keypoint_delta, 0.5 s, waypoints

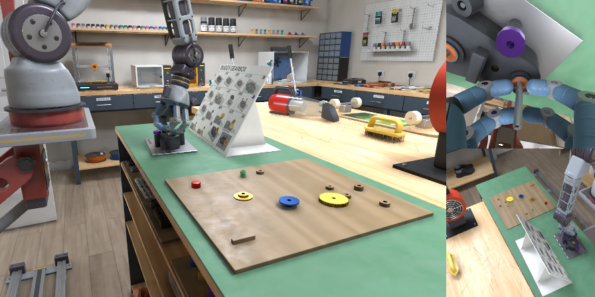R -178 226 993, -27 93 -26, 76 4 -64, 14, tips 19 -15 131, 18 15 131, -18 9 129, -18 -10 129. Base. Camera 289, 0 27 96, 100 0 0

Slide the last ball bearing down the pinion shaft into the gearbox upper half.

R494499493522507503500506522t500504498i499495498m500500500r500500500 B500500500
